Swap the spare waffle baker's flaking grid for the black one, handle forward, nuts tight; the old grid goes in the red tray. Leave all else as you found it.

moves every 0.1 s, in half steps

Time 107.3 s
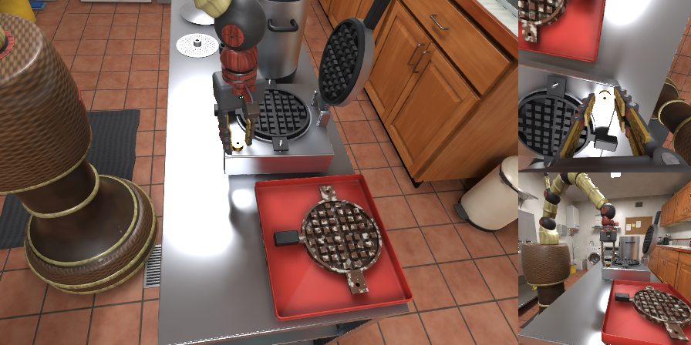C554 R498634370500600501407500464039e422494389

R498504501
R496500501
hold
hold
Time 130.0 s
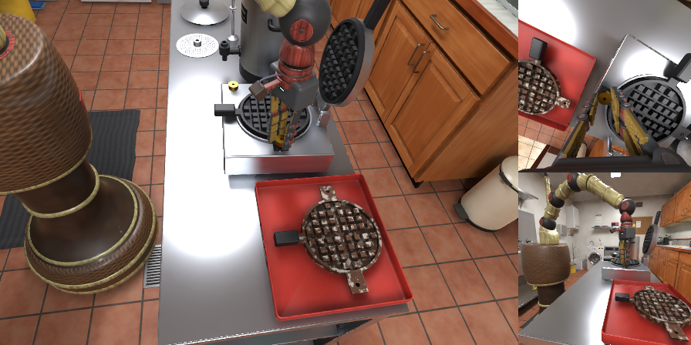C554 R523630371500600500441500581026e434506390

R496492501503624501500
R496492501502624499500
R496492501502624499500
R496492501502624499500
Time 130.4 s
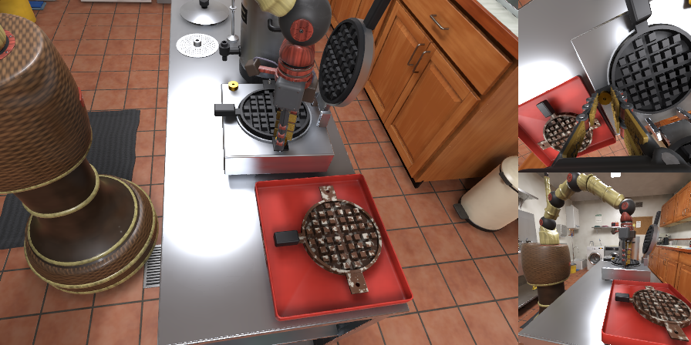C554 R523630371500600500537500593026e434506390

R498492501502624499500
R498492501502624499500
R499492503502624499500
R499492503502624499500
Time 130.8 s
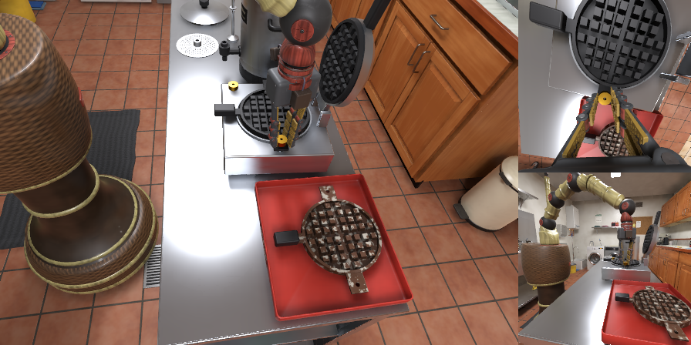C554 R523630371500600500596500529026e434506390

R499492503502624499500
R498492501500624500500
R498492501500624500510
R498492501500624500500
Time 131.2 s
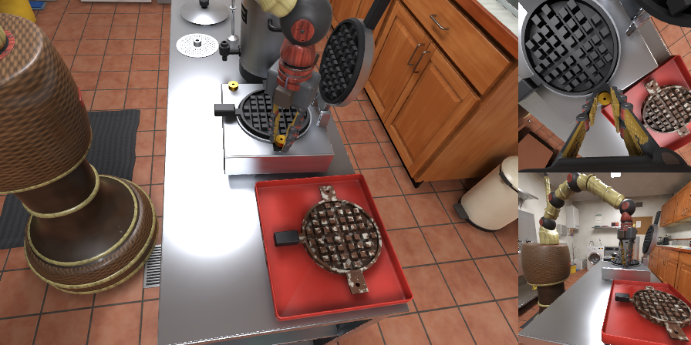C554 R523631371499600500582500443026e434507390

R498492501502618499500
R498492501502588499500
R498494501500548500500
R494500502498476501500
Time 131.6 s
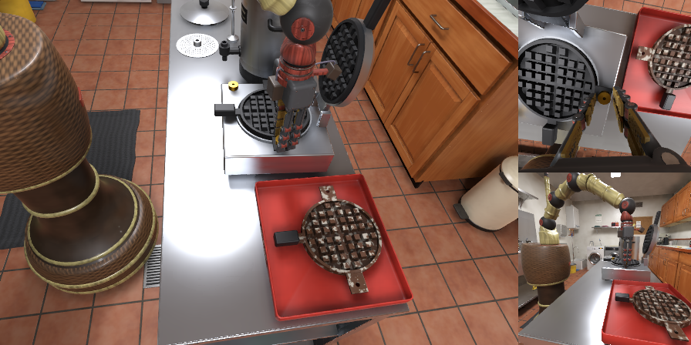C554 R523630371500600500534500406036e434506390

R496500501498412501500
R496498501500382500500
R496496501500376500500
R496494501499376498500
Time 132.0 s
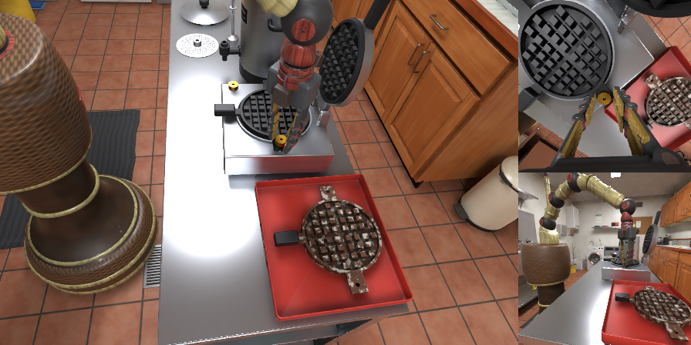C554 R523630371499600500588500452036e434507390

R496496501499376498500
R496496501500376500500
R498498501498376501500
R498496501499378498500
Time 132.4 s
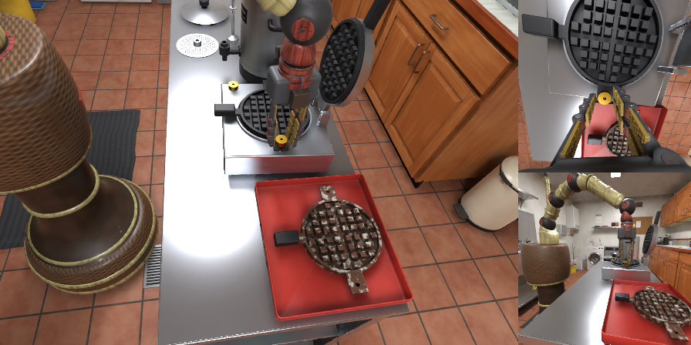C554 R523630371500600500596500528036e434507390

R496496501499378498500
R496494501499376498500
R496496501498376501500
R498496501498376501500
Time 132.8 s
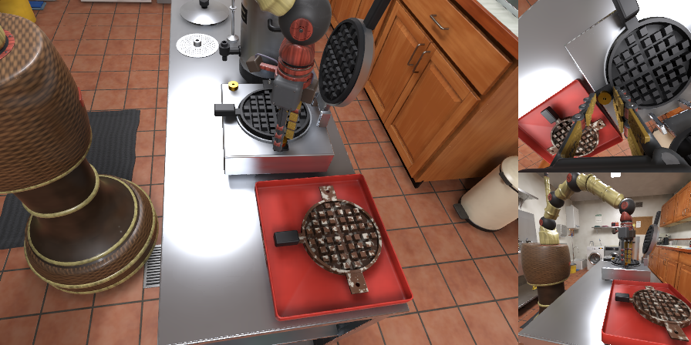C554 R523630371500600500538500592036e434506390

R498496501499376498500
R498496501499376498500
R496496501497376499500
R496496501498376501500
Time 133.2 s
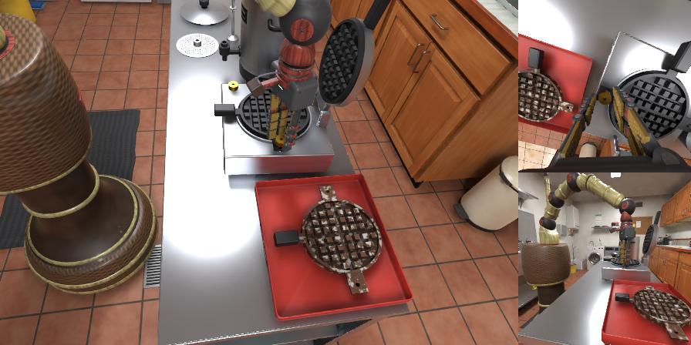C554 R523630371500600500442500581036e434506390

R498496501500376500500
R498496501499376498500
R496496501499378498500
R496494501499378498500
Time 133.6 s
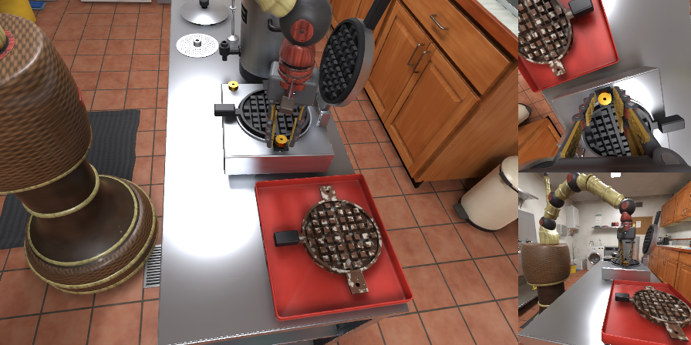C554 R523630371500600500401500516036e434506390

R498494501499376498481
R498496501497376499500
R496496501497382499500
R497496503500410500500
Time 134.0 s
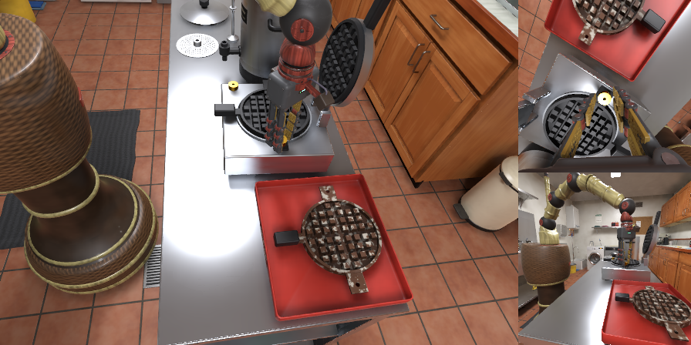C554 R523630371500600500425500433036e434506390

R498496501500452500500
R498496501500522500500
R496496501500584500500
R496496501500614500500
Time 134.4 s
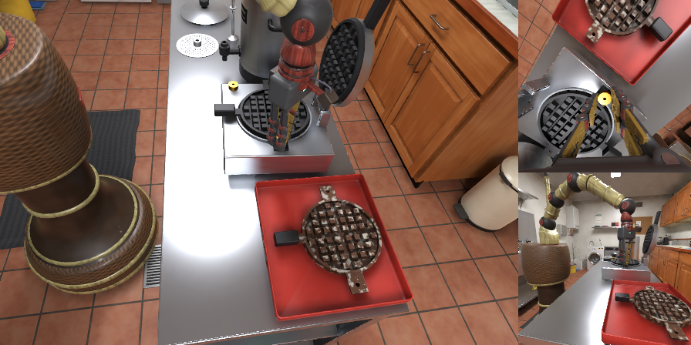C554 R523630371500600500427500431027e434507390

R496496501500620500500
R496496501502620499500
R496496501502620499500
R496496501502618499500
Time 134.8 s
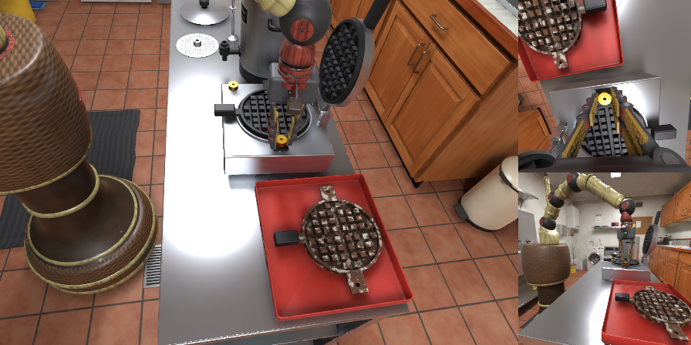C554 R523630371500600500401500511026e434506390

R499496503503618501500
R499496503503620501500
R499496503502620499500
R499496503502620499500
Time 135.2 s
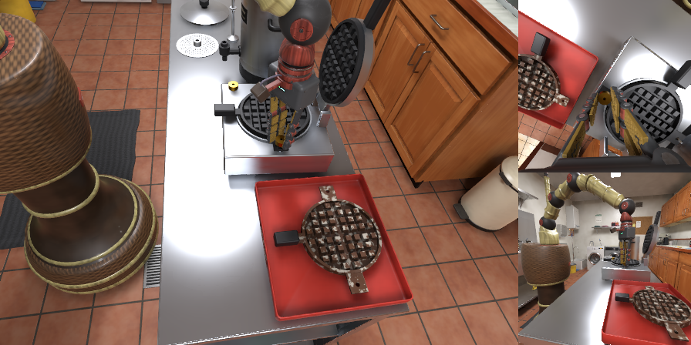C554 R523630371500600500444500583026e434506390

R498496501502620499500
R498496501502620499500
R498496501502620499500
R498496501502620499500
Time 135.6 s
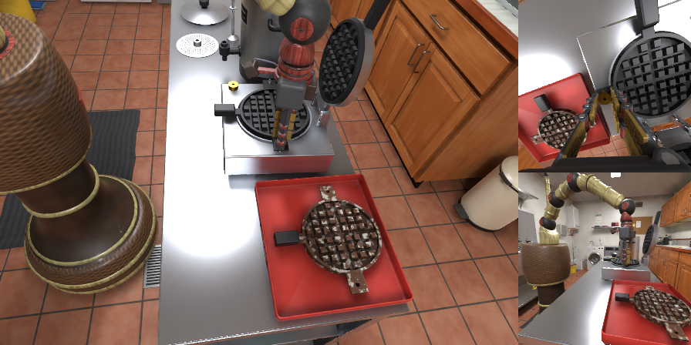C554 R523630371500600499527501596026e434507390

R498496501502618499500
R498496501502618499500
R498496501502620499500
R498496501502620499500
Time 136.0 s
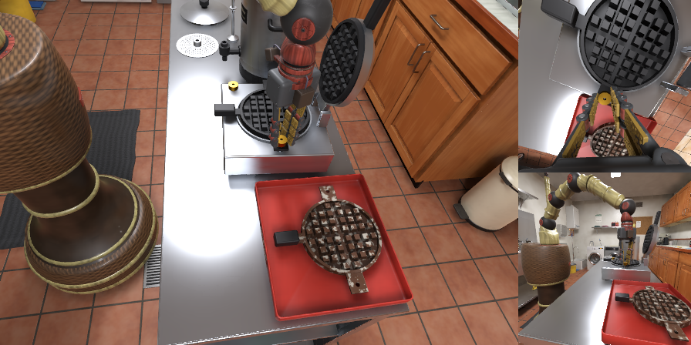C554 R523630371499600499591501542026e434507390

R498496501501620497500
R498496501499620498500
R498496501500620500500
R498496501500618500500
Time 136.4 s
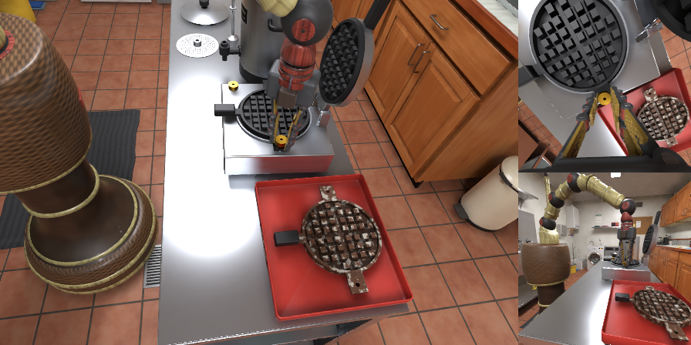C554 R523630371499600500595501468026e434507390

R498496501500618500500
R498496501500610500500
R496496499500598500500
R496496499499580498500
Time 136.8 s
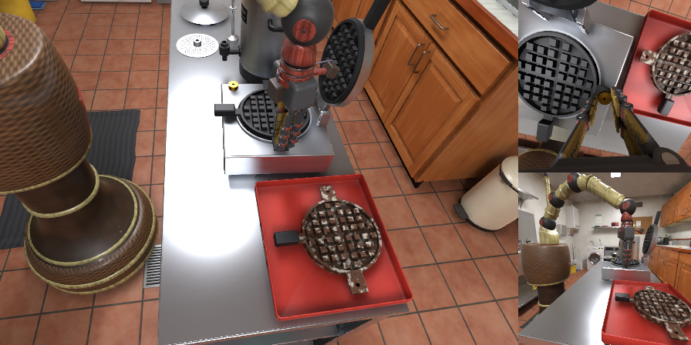C554 R523630371499600500543501410027e434507390

R498496501499560498500
R498496501500534500500
R496496501500514500500
hold
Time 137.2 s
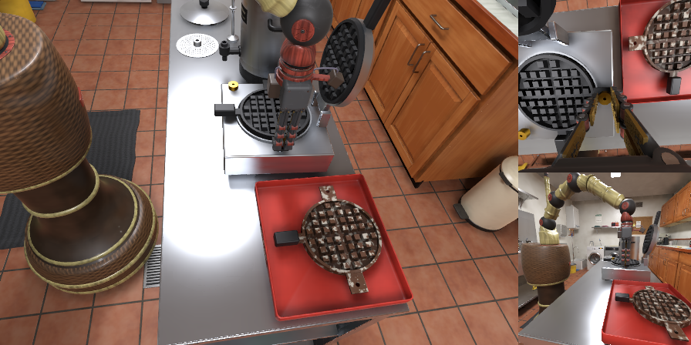C554 R523630371500600500509500400026e434507390

hold
Re515506500
hold
R498496501500502500513
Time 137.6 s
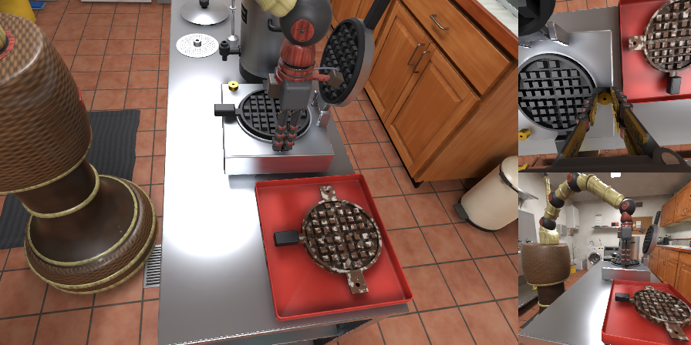C554 R523630371500600500509500400026e434506390

hold
hold
hold
hold
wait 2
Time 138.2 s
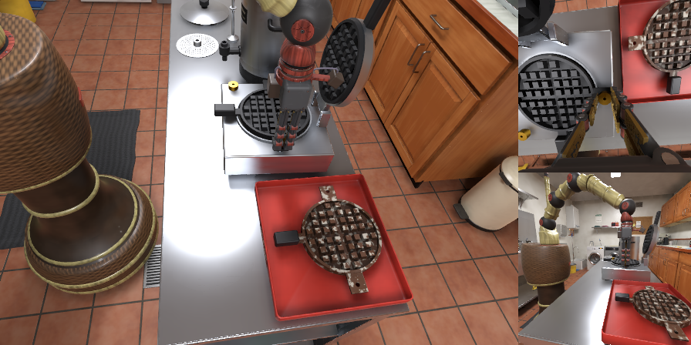C554 R523630371500600500509500400029e435507390

R496496501
hold
hold
R496488501500488500500
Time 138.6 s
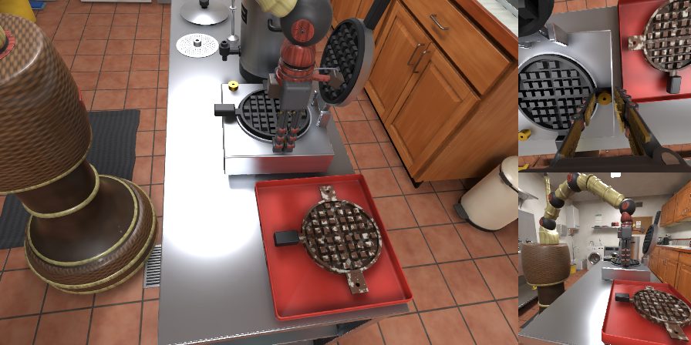C554 R523630371500600500508500400039e434506390

R496476501500466500500
R498466501499436498500
R496460501499408498500
R489462512498398501500
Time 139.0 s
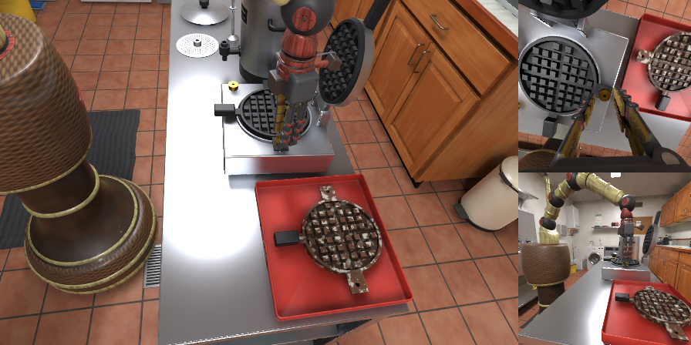C554 R523625371500600500549500413039e433503390

R479466534498404501500
R469478554500406500509
R461488564500398500500
R459496565500390500500
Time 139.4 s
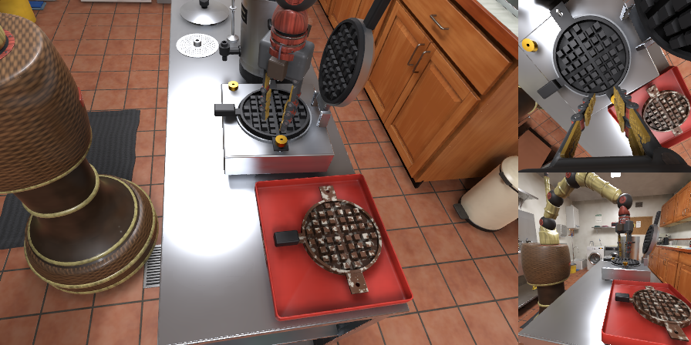C554 R518621380500600500594500467039e428497395

R463500562500386500500
R463500557500386500500
R465500557500386500500
R465498555500386500500
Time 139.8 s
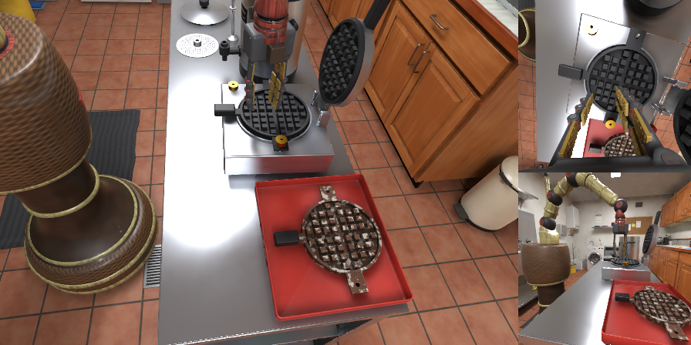C554 R511621393500600500588500547048e424492401

R465500555498386501500
R467498554500386500500
R467498556500388500500
R465498557500388500500
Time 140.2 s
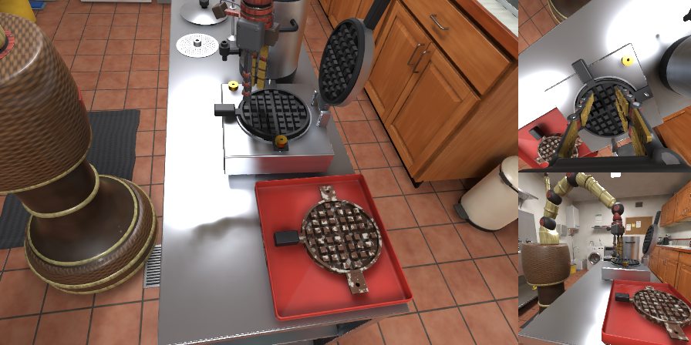C554 R504622404500600500525500597048e420488407

R462500560500386500500
R463502564500388500500
R459510565500392500500
R463518557500408500500
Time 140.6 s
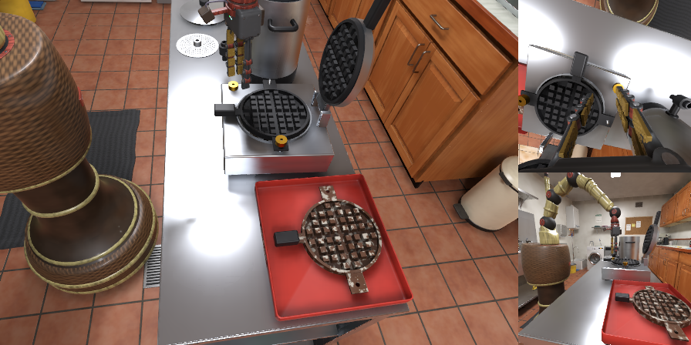C554 R496623417500600500447500585048e416486413

R475520541500434500500
R484514524500462500500
R492506509
hold
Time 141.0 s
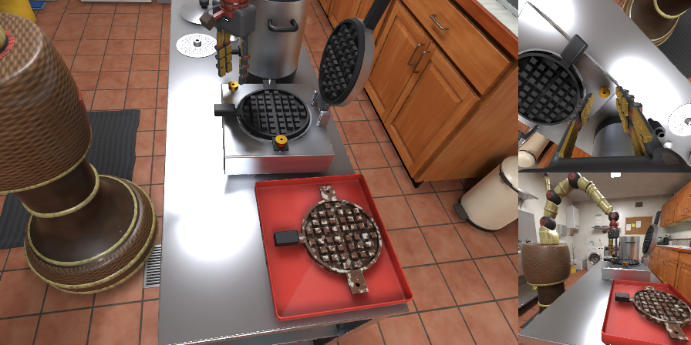C554 R493627423500600500422500563048e416486416

hold
hold
hold
R497500499
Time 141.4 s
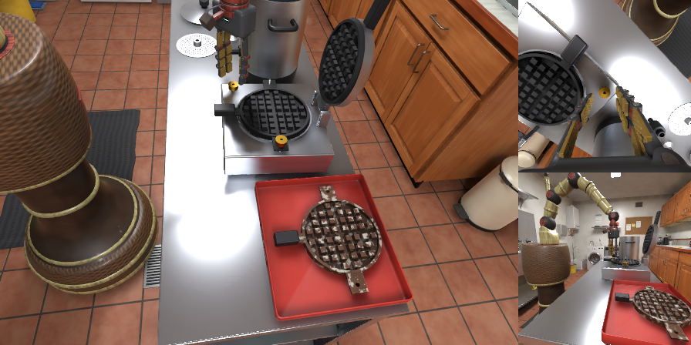C554 R493627423500600500423500563048e416486416

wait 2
R498496501
hold
R498498501500500500491
R498508501
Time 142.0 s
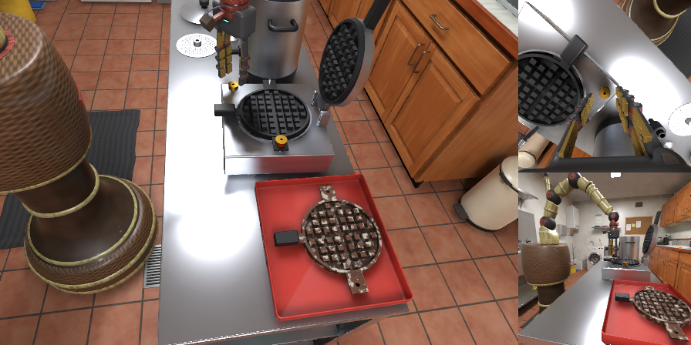C554 R493627423500600500423500563048e416486416

R497518499
R497524499
R497522499
R498518501
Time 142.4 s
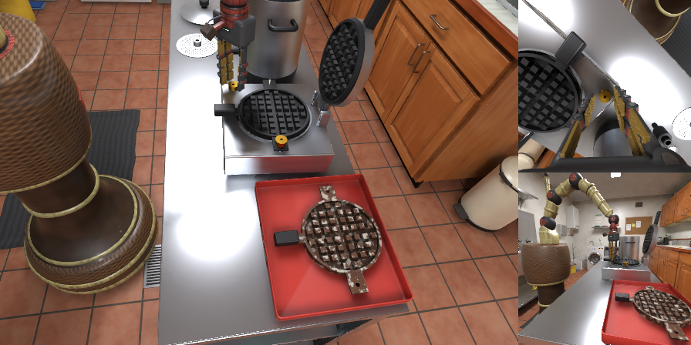C554 R493632423500600500423500563039e418489416

R496512501500500500478
R498504501
Re511500501
R497496499
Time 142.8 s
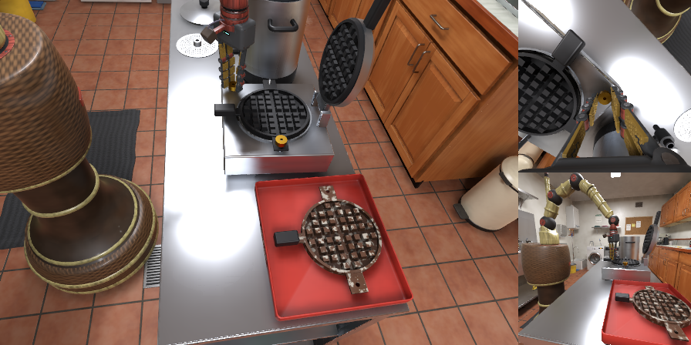C554 R493634423500600500423500563027e420490416

hold
hold
hold
hold
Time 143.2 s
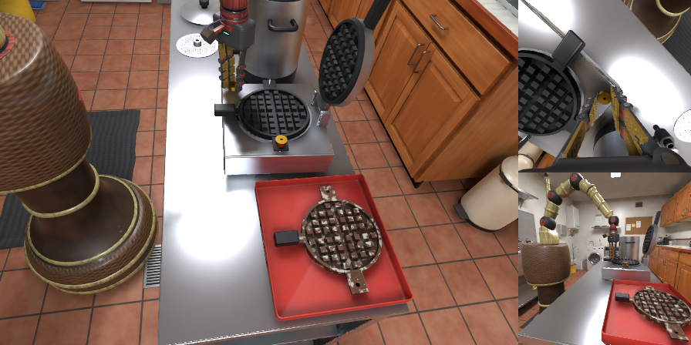C554 R493634423500600500423500563026e420490416

hold
hold
R498482501499482498500
R498468501499464498500
R498456501500444500500
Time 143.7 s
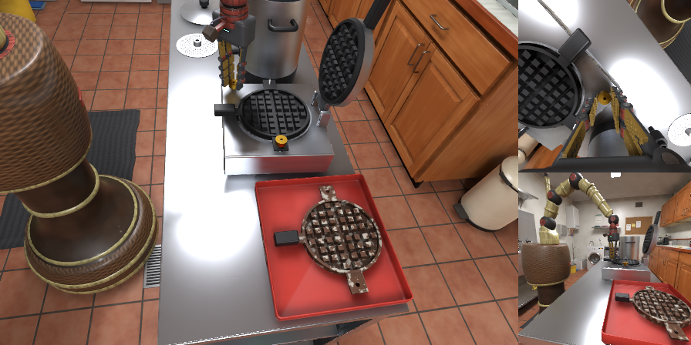C554 R493632423500600500415500553026e418488416

R498456501500426500500
R516460503500412500500
R535468506500404500500
R549480508500396500500
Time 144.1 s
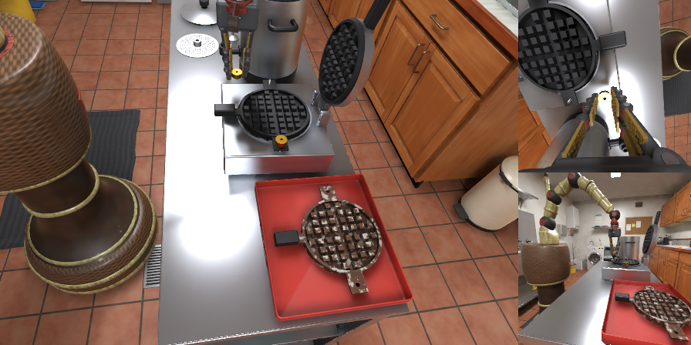C554 R497624423500600500400500495026e417486416

R551492509499390498500
R551496509499388498500
R549496510499386498500
R551496509499388498500
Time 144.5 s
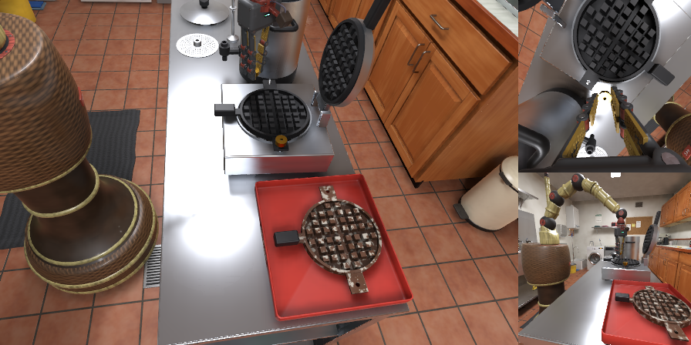C554 R508623425499600500435499424026e424492417

R555498510499396498500
R542510508501428497500
R527516506501466497500
R509512501501490497500
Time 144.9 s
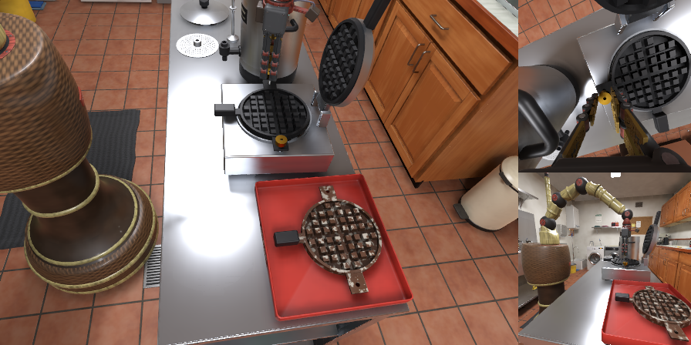C554 R517626427499600500482500402026e430498418

R500500500499498498500
hold
hold
hold
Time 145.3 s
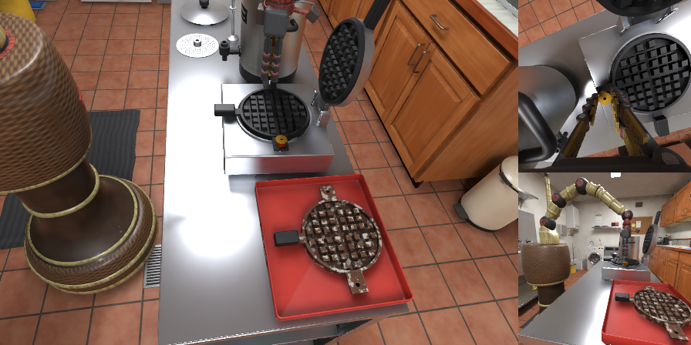C554 R518626427500600500483500401026e430499418

hold
hold
R496496501
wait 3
R498498501
